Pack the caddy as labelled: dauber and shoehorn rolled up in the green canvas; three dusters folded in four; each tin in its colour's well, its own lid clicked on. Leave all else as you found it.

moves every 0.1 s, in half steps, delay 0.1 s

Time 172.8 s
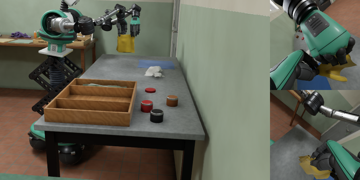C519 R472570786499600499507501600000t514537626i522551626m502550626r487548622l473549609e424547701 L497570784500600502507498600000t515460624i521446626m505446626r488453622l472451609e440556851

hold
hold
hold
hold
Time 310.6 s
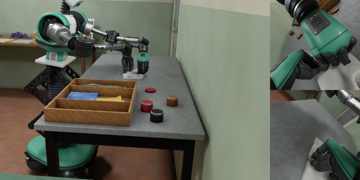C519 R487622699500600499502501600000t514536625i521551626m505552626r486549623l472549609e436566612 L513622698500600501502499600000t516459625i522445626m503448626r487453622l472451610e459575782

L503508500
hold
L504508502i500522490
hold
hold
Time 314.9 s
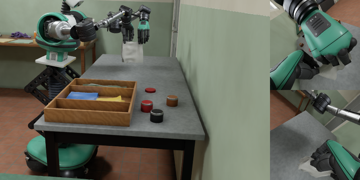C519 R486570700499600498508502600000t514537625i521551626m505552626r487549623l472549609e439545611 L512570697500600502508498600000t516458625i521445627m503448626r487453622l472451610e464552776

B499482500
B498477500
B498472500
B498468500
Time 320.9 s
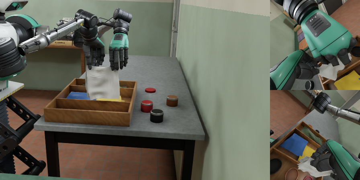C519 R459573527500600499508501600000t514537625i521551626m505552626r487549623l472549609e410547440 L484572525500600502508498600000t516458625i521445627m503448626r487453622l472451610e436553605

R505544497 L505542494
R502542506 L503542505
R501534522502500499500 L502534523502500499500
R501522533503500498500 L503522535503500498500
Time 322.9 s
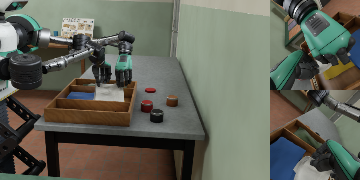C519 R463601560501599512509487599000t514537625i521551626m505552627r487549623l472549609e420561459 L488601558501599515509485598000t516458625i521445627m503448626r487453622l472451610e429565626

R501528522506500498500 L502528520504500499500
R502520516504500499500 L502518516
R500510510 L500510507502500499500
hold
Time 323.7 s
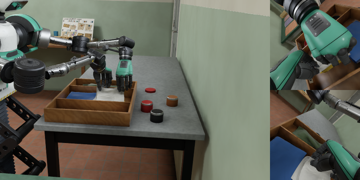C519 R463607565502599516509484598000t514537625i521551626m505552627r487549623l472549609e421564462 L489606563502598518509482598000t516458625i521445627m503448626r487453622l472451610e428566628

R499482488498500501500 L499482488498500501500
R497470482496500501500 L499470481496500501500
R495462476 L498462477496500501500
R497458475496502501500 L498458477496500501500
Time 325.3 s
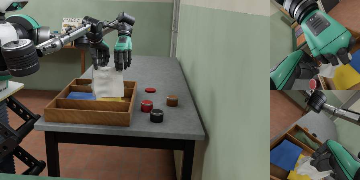C519 R462575546500600503510497599000t514537625i521551626m505552627r487549623l472549609e418547453 L487574544500600505509495599000t516458625i521445627m503448626r487453622l472451610e434555617

R496476459494500502500e487482478 L496476459496500501500
R496484456496500501500e484486474 L497484458496500501500
R495490455496500501500 L496490453496500501500
R494496453 L495498452
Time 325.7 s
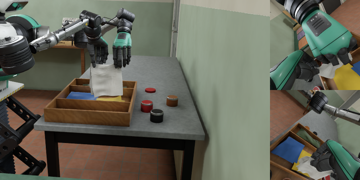C519 R461571537500600499510501600000t514537625i521551626m505552627r487549623l472549609e415545447 L486571534499600502509498600000t516458625i521445627m503448626r487453622l472451610e436553610

R494504453 L495504455
R495510455 L495508455e503494473
R494514457 L497514458e503496476
R496526473 L498526472
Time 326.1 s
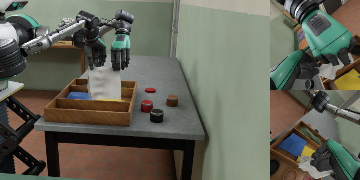C519 R460573527500600499510501600000t514537625i521551626m505552627r487549623l472549609e410547441 L485573525499600502509498600000t516458625i521445627m503448626r487453622l472451610e436552604

R499540491 L499538491
R501544504 L501544504
R501546509 L503546510
R500544514502500499500e501512502 L502546516502500499500
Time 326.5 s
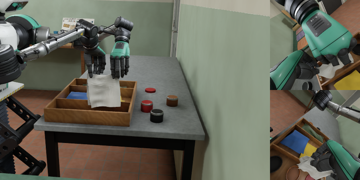C519 R460584527500600499510501600000t514537625i521551626m505552627r487549623l472549609e409551440 L485583525500600502509498600000t516458625i521445627m503448626r487453622l472451610e436557605

R500542517 L501542519
R501536526504500499500 L501536526504500499500
R503532535506500501500 L504530534504500499500
R503528539504500499500 L505528538504500499500
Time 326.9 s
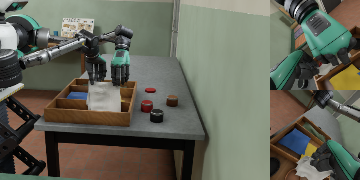C519 R460590532500600502509498600000t514537625i521551626m505552627r487549623l472549609e411554442 L485590530500600504509496599000t516458625i521445627m503448626r487453622l472451610e435562610

R503526539504500499500 L504526541504500499500
R502524540506500498500 L502524540504502499500
R502524540506500498500 L503522539506502501500
R503522542506502498500 L504522541507500500500e493500525
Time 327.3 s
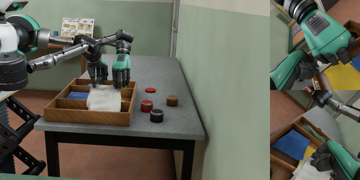C519 R461596541501600505509495599000t514537625i521551626m505552627r487549623l472549609e414558446 L486595538500600508510492599000t516458625i521445627m503448626r487453622l472451610e433564615

R503522542506502501500 L504522541506500498500e491500526
R503522542506500501500 L503522542504500499500e491504526
R503522542506500498500 L503522542504500499500
R503524542506500498500 L504524541507500500500
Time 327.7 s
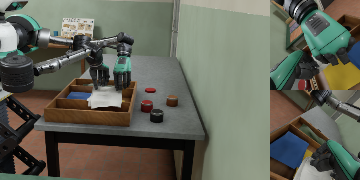C519 R462602551501600510510490599000t514537625i521551626m505552627r487549623l472549609e417561451 L487601549501599512510488599000t516458625i521445627m503448626r487453622l472451610e431565621

R504524541506500498500 L505522538507500500500
R503524539507500500500e510512525 L505524538507500500500
R503524539507500500500 L503524539506500498500
R503524542506500498500 L503524539504500499500
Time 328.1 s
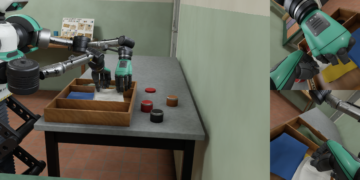C519 R463606558501599514509486599000t514537625i521551626m505552627r487549623l472549609e419564457 L488606556501599516509484598000t516458625i521445627m503448626r487453622l472451610e429566624

R502524540 L503524539504500499500
R503520532504502499500 L503520532
R502514523 L502514523
R501506512502500499500 L501506512
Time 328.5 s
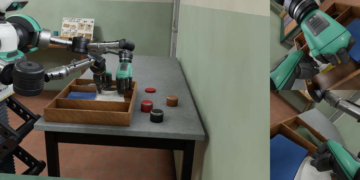C519 R463611565501599516510484598000t514537625i521551626m505552627r487549623l472549609e420567462 L489610563502598518509482598000t516458625i521445627m503448626r487453622l472451610e428568628

R499500506
hold
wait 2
R499502506 L502502506503500500500
R501504512 L501504512
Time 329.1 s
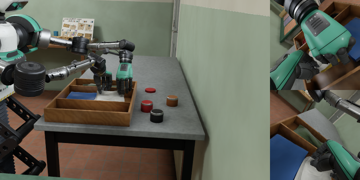C519 R463611566502599516509484598000t514537625i521551626m505552627r487549623l472549609e420567462 L489610563502598518509482598000t516458625i521445627m503448626r487453622l472451610e427568628

R502506516503500500500 L500506514503500500500
R500506514 L500506514503500498500
R500502510 L501504509
hold
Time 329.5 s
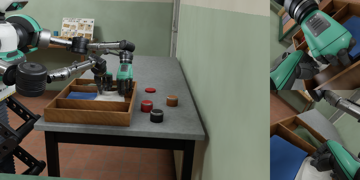C519 R464612569501598518509482598000t514537625i521551626m505552627r487549623l472549609e421568465 L489612566502598521509479597000t516458625i521445627m503448626r487453622l472451610e427568629

hold
R499500498
L500498500
Rt505534484i498482492r501499499l500501500 Lt503467483i498521491m502509495r500499500
Rt503522490i499494497m500496496r500504499l499506501 Lt502480491i499512495m501502497r500494500l499495500
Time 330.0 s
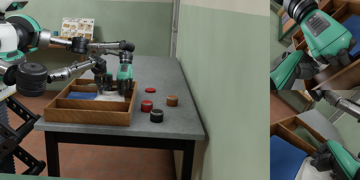C519 R464612569502598518509482598000t514537625i521551626m505552627r487549623l472549609e421568465 L489612566502598521509479597000t516458625i522445627m504448626r487453622l472451610e427568629

Rt501503497i500505499m499508499r500511500l499512501 Lt500501498i499495500m500493499r499483502l498487500
Rt501492499i500513500m499514500r500512500l500518501 Lt498513500i499489500m500489500r500484500l500484500
Rt501489500i500515500m500512499r501509499l501514500 Lt499515500i499488500m500488500l500489500
Rt500489501i500511499r501508499l501507499 Lt499514500i499493498r501495498l500493500
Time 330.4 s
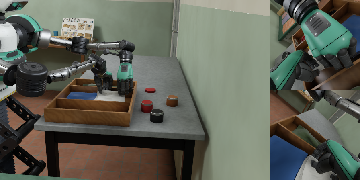C519 R464612569501598518509482598020t515530624i521566626m504565625r487561622l472567610e421568465 L489612567502598521509479597020t515470624i521434627m504436625r487436622l472435610e427568629

Rt500496501i500503500m500502500l501502499 Lt500505500i499499499m500497500l501496499
Ri500499500
Ri500498500 Lt500499500r500499500l501499500
Lt500499500
hold
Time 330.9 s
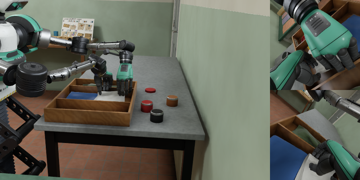C519 R464612569502598518509482598023t515528625i521565625m504565625r488566622l472568609e421568465 L489612567502598521509479597023t515472624i520435626m504434625r488434621l473432609e427568629

hold
R499482498 L499482498
R499464496 L499464496498500501500
R498454494e503474490 L498454494
R498460494 L497460492
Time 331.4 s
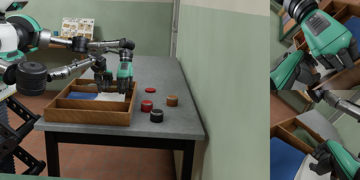C519 R464607568502598518509482598023t515528625i521565625m504566626r488566622l472568609e421565464 L489607566502598520509480598023t515472624i520435626m504434625r488434621l473432609e428566629

R499474496m500499500 L499474496
hold
L500500500
hold
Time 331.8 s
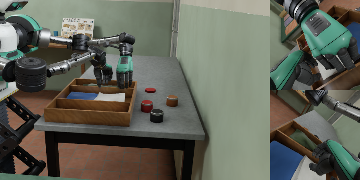C519 R464603568501598518509482598023t515528625i521565625m504565626r488566622l472568609e421564463 L489602565502598520509480598023t515472624i520435626m504434625r488434621l473432609e428565628

hold
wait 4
R497488492497502500500t500495500i500505500m500506500r500505500l500505500 L499488506496498501500t500506500i501494500m500495500r500494500l500494500
R497474485494506499500t500489500i500511500m500511500r500511500l500511500 L500474514491496501500t500511500i501489500m500489500r500489500l500489500
R497458475491508501500t500485500i500516500m500514500r500511500l500515500 L503460532488492501500t500516500i500484500m500486500r500488501l500485500e488486528
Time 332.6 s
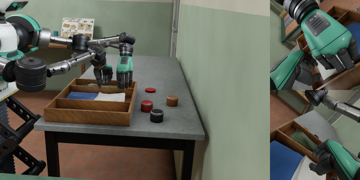C519 R463601567502599516510484598028t515526625i521568625m504568626r488569622l472571610e421562462 L489601566501598518508482598028t515475624i521432626m504432625r487431621l473429610e428564630

R497454468487510502500t500483500i500517500m500515500r500513501l500517499 L505452545486488500500t500517500i500483500m500484500r500486501l500483499e482484537
R501462470487516502500t500483500i500517500m500517500r500515500l501513499 L507458551486484500500t500517500i500484500m500483500r500485500l500485498
R502478474490520503500i500511500r500514500 L506472550487478499500m500488500r500487499
R507488478494524502500l500503499 L506482547493474500500l500496499
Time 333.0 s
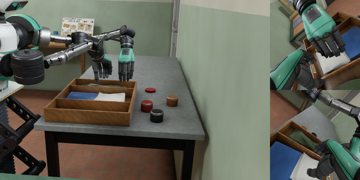C519 R463593559502600507522493597072t515504625i521591625m504590626r488589622l473591608e421554458 L490592576500600507496493600072t515497625i521409626m504409625r487411622l473407608e423562638

R511492480497526502500l499503499 L506484547496470501500
R516492481498526501500 L509486550497470500500
R521494481498526501500 L508488556497470500500
R523494481497528502500e498480494 L509490557497468500500
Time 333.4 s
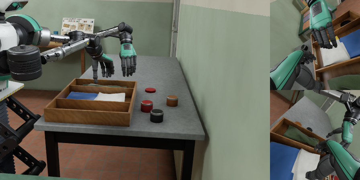C519 R467592555502600505541495591076t515501625i521592625m504592626r488592622l472594607e420552456 L492589587499600504474496596076t515499624i521408626m504408625r487408621l473407608e417562645

R526496482497528502500e499480498 L509490557497468500500
R530494484497528500500e500484500 L509490557499470498500
R530496484497526500500e502488503 L508490556498470497500
R530498486497526502500e504490509 L505496553497468500500
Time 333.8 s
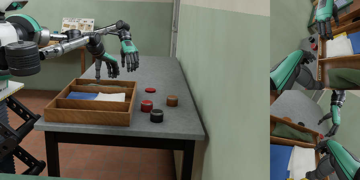C519 R472591552501600503557497582076t515501625i521592625m504592626r488592622l472594607e420548455 L494588597499600502455498589076t515499624i521408626m504408625r487408621l473407608e411561652

R532496490497528502500e504488509 L506496550497468500500
R531498495498528501500 L504496544499470498500
R529502496498528501500 L502500538500470500500
R532498497499528498500 L503496532500468500500
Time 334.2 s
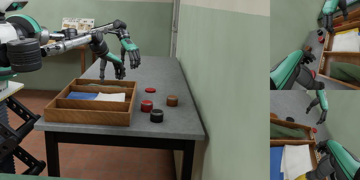C519 R479591550500600501574500567076t515501625i521592625m504592626r488592622l472594607e421546458 L495587608499600500433500574076t515499624i521408626m504408625r487408621l473407608e405559657

R532502497499528498500 L502500530500468500500
R534506500500528500500 L502500530500470500500e479488515
R537508501500528500500 L502500530500470500500
R537510501502528499500 L502500528500468500500
